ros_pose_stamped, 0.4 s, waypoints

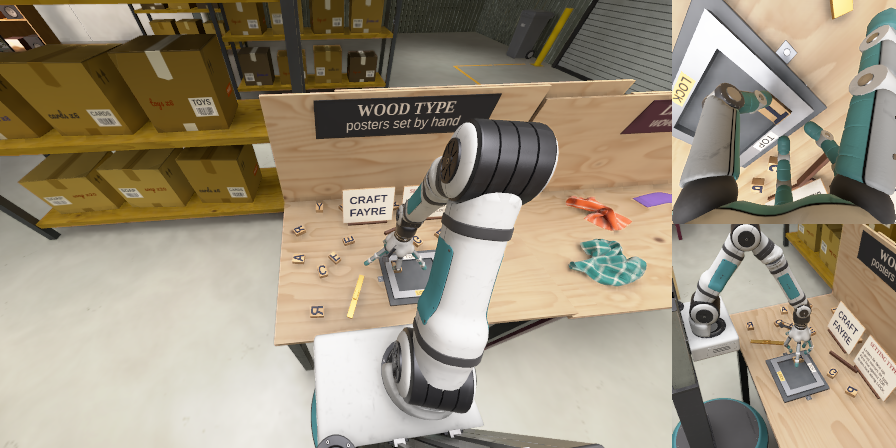R 449 -101 73, 0 0 -100, 98 -20 0, 56, tips 0 -36 147, 109 -35 133, 21 29 147, -22 29 147, -107 -35 134. Base. Camera 18 177 835, 64 -7 -77, -11 -99 0
pose: {position: {x: 0.4494, y: -0.1010, z: 0.0734}, orientation: {x: 0.773, y: 0.634, z: -0.001, w: 0.000}}
gripper: {position: 0.0563}
thumb: {thumb_x: 0.0000, thumb_y: -0.0363, thumb_z: 0.1466}
index: {index_x: 0.1092, index_y: -0.0352, index_z: 0.1327}
middle: {middle_x: 0.0206, middle_y: 0.0294, middle_z: 0.1466}
ring: {ring_x: -0.0215, ring_y: 0.0292, ring_z: 0.1466}
little: {little_x: -0.1070, little_y: -0.0350, little_z: 0.1339}
base: {forward: 0.0000, left: 0.0000, turn_left: 0.000}

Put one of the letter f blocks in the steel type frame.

pose: {position: {x: 0.4674, y: -0.0404, z: 0.0784}, orientation: {x: 0.930, y: 0.367, z: -0.001, w: -0.002}}
thumb: {thumb_x: 0.0000, thumb_y: -0.0367, thumb_z: 0.1464}
index: {index_x: 0.1122, index_y: -0.0369, index_z: 0.1296}
middle: {middle_x: 0.0206, middle_y: 0.0288, middle_z: 0.1466}
ring: {ring_x: -0.0217, ring_y: 0.0293, ring_z: 0.1466}
little: {little_x: -0.1124, little_y: -0.0369, little_z: 0.1290}
base: {forward: -0.0001, left: 0.0002, turn_left: 0.000}
